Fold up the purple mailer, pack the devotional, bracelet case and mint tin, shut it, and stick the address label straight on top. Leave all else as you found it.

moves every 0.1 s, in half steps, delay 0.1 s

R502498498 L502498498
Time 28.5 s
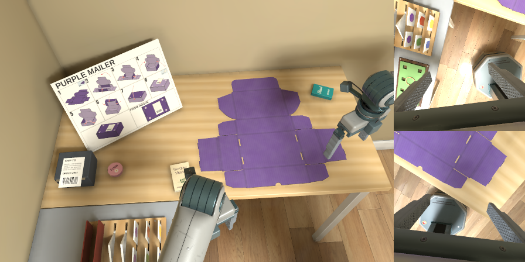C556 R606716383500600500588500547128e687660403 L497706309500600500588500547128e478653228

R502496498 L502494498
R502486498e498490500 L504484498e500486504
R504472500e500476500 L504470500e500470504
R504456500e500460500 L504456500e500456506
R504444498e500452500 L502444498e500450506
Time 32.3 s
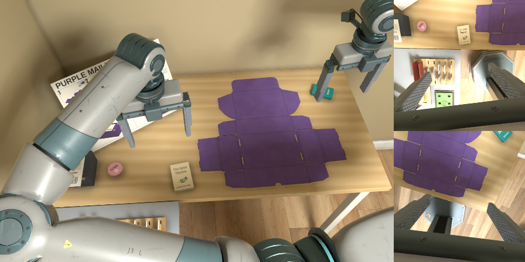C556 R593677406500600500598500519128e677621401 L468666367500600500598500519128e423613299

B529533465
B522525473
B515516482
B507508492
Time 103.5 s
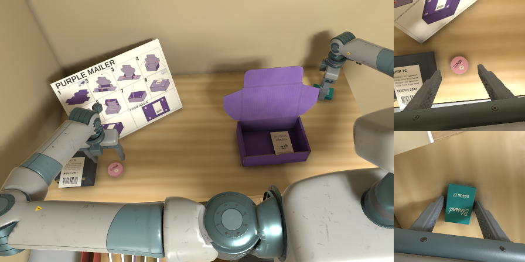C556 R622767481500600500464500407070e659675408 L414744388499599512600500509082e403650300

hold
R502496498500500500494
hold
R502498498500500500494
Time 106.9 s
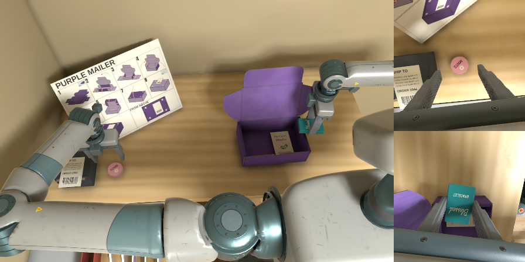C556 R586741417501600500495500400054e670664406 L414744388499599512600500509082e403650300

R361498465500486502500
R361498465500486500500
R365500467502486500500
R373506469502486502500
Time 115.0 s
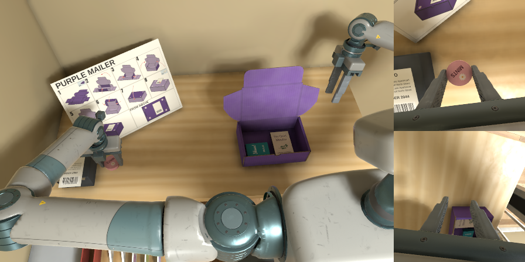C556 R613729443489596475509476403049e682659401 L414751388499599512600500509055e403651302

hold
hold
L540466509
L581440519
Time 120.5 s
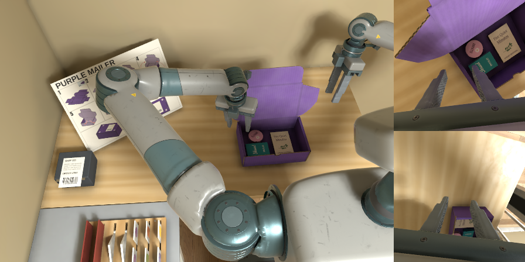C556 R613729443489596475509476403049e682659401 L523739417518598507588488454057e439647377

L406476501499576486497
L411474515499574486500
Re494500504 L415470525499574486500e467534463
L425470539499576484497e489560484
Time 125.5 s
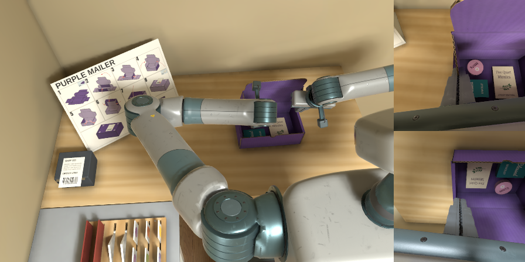C556 R583736435498587549400495504002e668664407 L533737430490579561597495522003e456679385

R504522502534490497500 L494522506532508509500
R504514502522490497500 L494514502522508509500
R502506500512494496500 L496506500510506506500
R502502498
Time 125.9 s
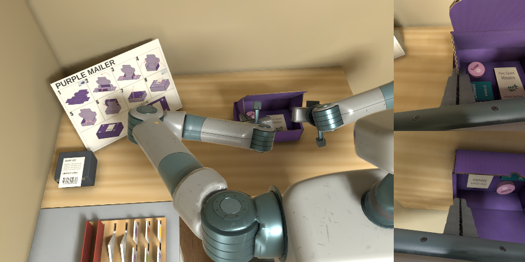C556 R583741435495574567400496497002e668673405 L532742431491563577599495516002e455686382

L500498498502500502500
hold
hold
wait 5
R500498500500500500514
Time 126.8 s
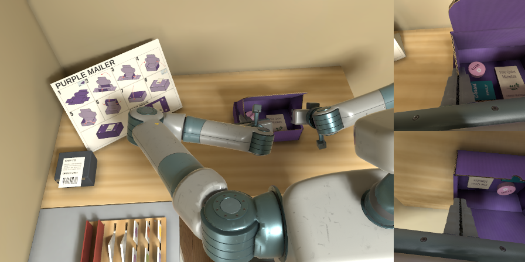C556 R584741435495573568400496497002e668673405 L532742431491562578599496515002e455686382

hold
hold
R498498498
R500498488500496498500e500492502
R509498466494490494500e508484500
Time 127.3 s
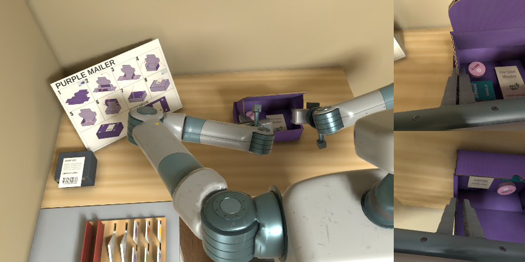C556 R583741436495574568400496497016e668672405 L532743431491562578599496515002e455686382

R514494440486482487500e514474501
R515486422479476481500e510462504
R503466420471466473500e495436514
R487432431465448463500e477386523
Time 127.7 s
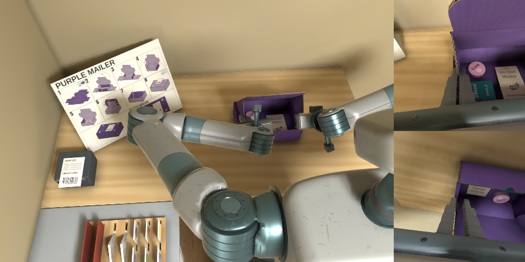C556 R586739425494580560401504485016e669666406 L532742431491562578599496515002e455686382

R468398447462428455500
R453374466462414453500
R445364480462410457500
R440366496461410463500
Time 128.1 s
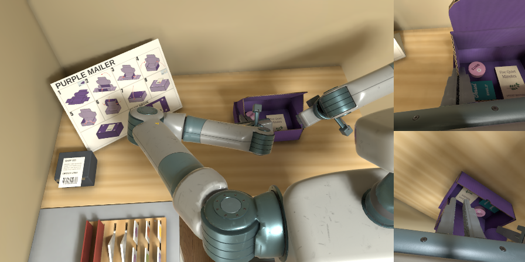C556 R580722417496592539421521442016e662639410 L532743431491562578599496515002e455686382

R440374508463412471500
R441398528465416479500
R444424548467418485500
R445460568470422489508
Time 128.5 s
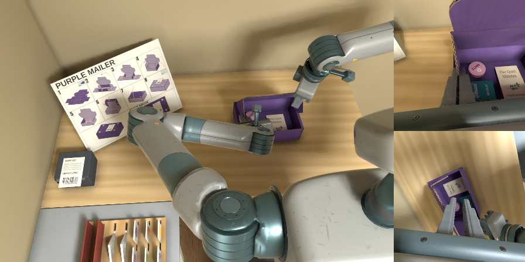C556 R569701420499599515466514407016e653625410 L532742431491562578599496515002e455686382

R447502586476428493500
R455538576484444495511
R474560543492466498500
R492564508498486500510
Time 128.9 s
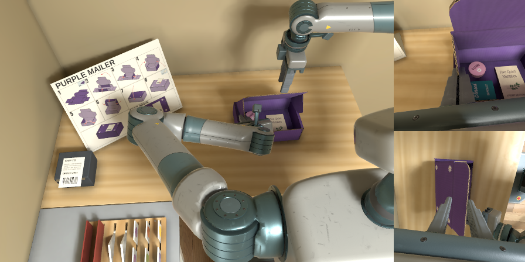C556 R561701433500600500504500400035e644629413 L532743431491562578599496515002e456686382

R503560484502496500500
R507558478504500500508
R507560482
R504560490502500500509
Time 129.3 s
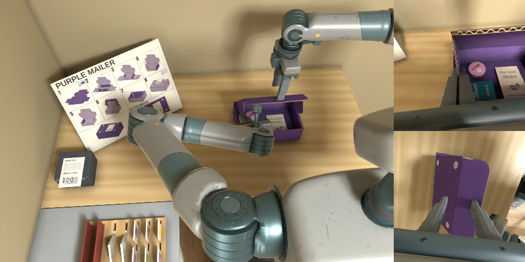C556 R560712432500600499510499401054e642637414 L532743431490561579599496515002e456686382

R504556498
R502550500502500500506
R502544502508500500500
R502534500 L500496498498500500514
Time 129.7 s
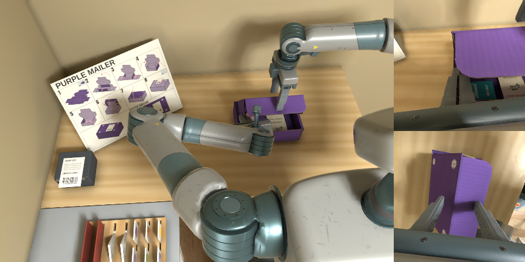C556 R560721432500600500510500400068e642642415 L532743431491561579599496515002e456686382

R502522498508500500500
R502512498504500500500
hold
R504504498502500500497 L500498488494502502500
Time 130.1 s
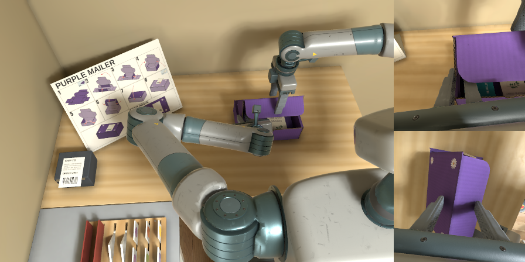C556 R560724432500600503510503401069e642644415 L532742431491561578599496515016e455686382

L499498468486506505500
L494494444476512503500e474472495
L491488430468514497500e456460486
L468486449462512487500e423440465
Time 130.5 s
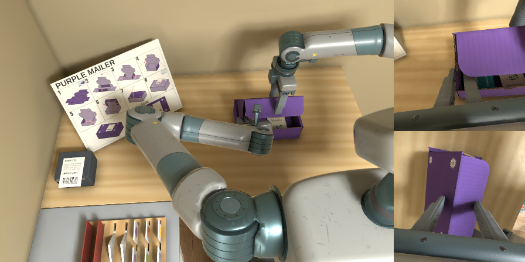C556 R560725432499600503510503401066e643644415 L531742425493569573599499510016e451682381

L432488495455510480500
L414494551451508476500
L428500599451506472500
L455504628455506472500
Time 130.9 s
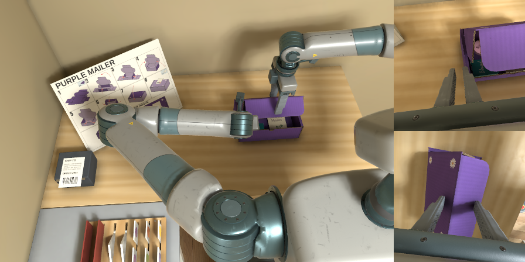C556 R560725432500600503510503401066e643644415 L520741426506586551599490506016e434668371

R502500500 L477508633459506474500
L487510626461506477500
L500516610465504479500
L515522595469504481500e580518563
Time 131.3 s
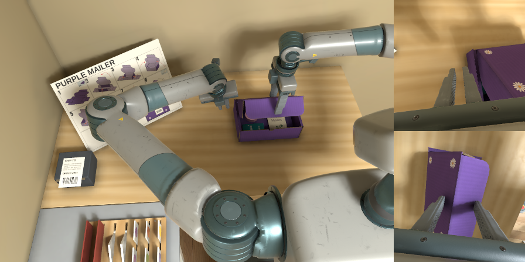C556 R560725432500600503510503401066e643644415 L515743447520594529597477506016e437664374

L529532583473504483500e596528568
L543536576475504485500e613536570
L580540561478504489500e631536571
L619542542484504495534e648536569
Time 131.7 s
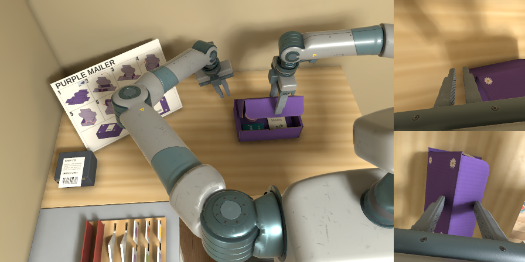C556 R560725432500600503510503401066e643644415 L519747464532594511594467509016e452668386

L646538515486506499500e648532557
L646530493486506501540e638526545
L617520468484506499539e605518532
L582512451482506499500
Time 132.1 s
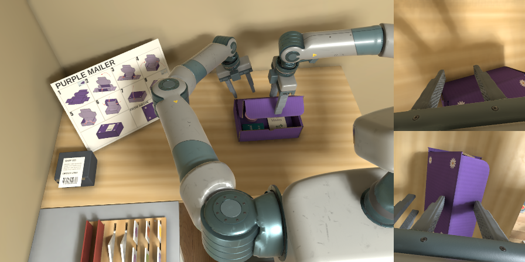C556 R560725432500600503510503401066e643644415 L544755469535594498593466510084e481674398

L542506448482506499500
L520500455486506497500
L505498470490504498500
hold
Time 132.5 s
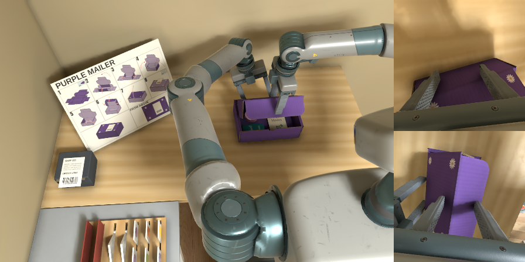C556 R560725432500600503510503401067e643644415 L552756462535593488593466510090e484675398

hold
hold
R502514500512500500500
R502526500522500501495e500502500
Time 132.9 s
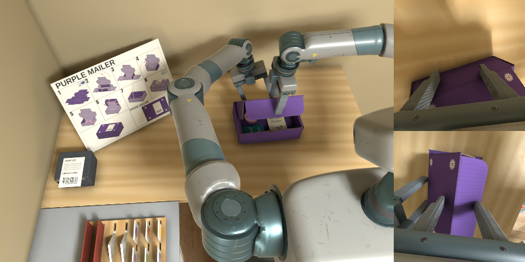C556 R560725432500600503510503401067e643644415 L552756461536592487593465510090e484675398

R502536498532500503500
R502536496536500503490
R502538494538500503500
R502538490536500503492
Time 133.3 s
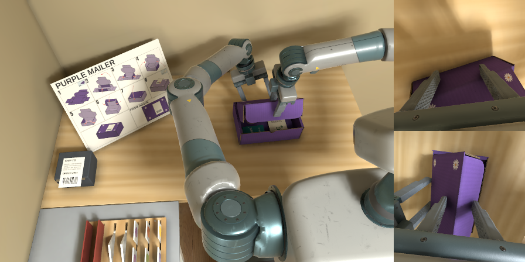C556 R560731432498598521510521403055e644644414 L552756461536592487593465510090e484675398

R502540490536500503500
R501542486534500505500
R501544486528500503500
R500542488522500503504
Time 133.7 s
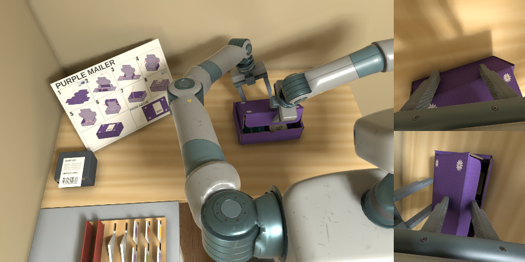C556 R561737430496591542509542410048e642650415 L552756460536592487593465510090e484675398

R500536492514500503500
R500528494504500502500
R502518490482500497500
R503514482460500495510
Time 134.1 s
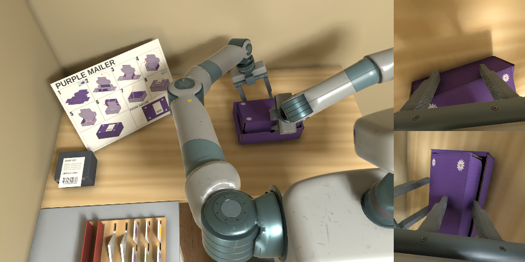C556 R561743428495587549509549413054e641655415 L552756461536592487593465510090e484675398

R503514476444502494500e508484500
R503514472440502494513 Le510502502
R503518476442500496500
R501516484452500496500
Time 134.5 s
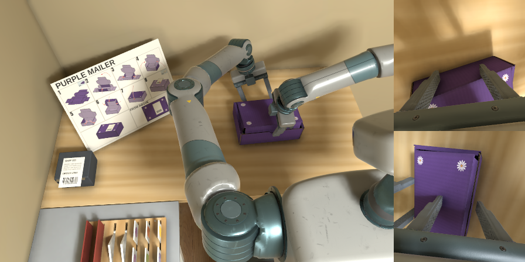C556 R561746424499598518510518402077e642652415 L552756460536592486593466510090e484675398

R500522490468500499500
R500520494
R500514496
hold
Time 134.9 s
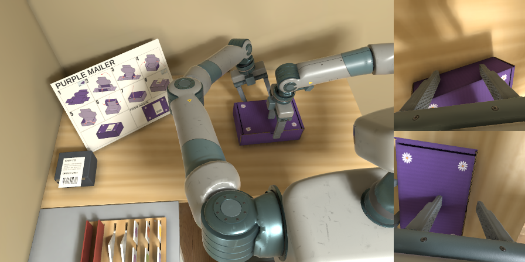C556 R561749423500600500510500401077e642655415 L552756460536592486593466510090e484675398

hold
hold
hold
R500482496 L490460506
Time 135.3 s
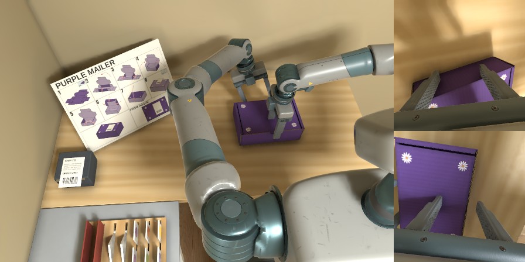C556 R561749423500600501510501401077e642655415 L552756460536592486593466510090e485675398

R504458500 L474424513502502502500
R523446519498500502500 L432406507510512508500
R545452540498500506490 L394418486515522515496e417436485
R562462554498500508500 L371442461521530519500
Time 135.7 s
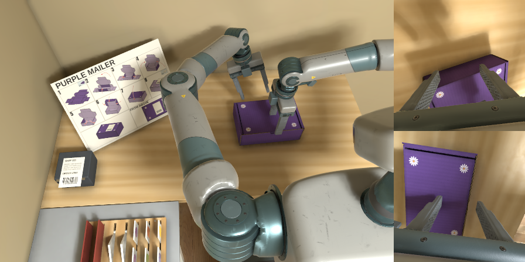C556 R565742427499600500510500401070e646651414 L542743461531595489595469502086e475666397

R566466560500500508487 L368464441523532521494
R568468561500498508500 L369482423523532523500
R568468561500498508490 L369488415521532523496
R568466561500498508500 L369492411521532521500e381470422
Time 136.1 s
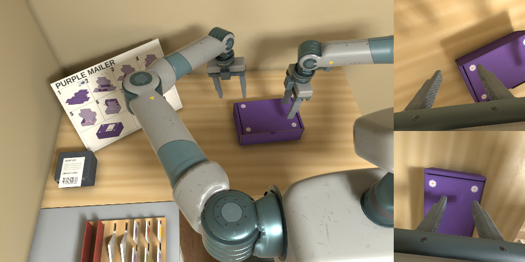C556 R576736438493600499511500401047e660649411 L518738450516599499597484480076e451659387

R568466561500500508490 L369492411521532521495
R568466561500500508500 L369492411521532521500
R564468556500500508490 L369492411521532523495
R545478540500500506500 L369492411523532523500
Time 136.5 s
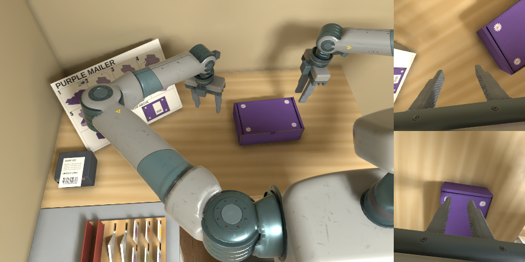C556 R588730449488599498511500401027e669648408 L495736434504599511592500460066e430654369

R521488519 L371494411523532523495
L371494411521532523500e413488367
L369494411521532523495e421486357
L371492411521532521500
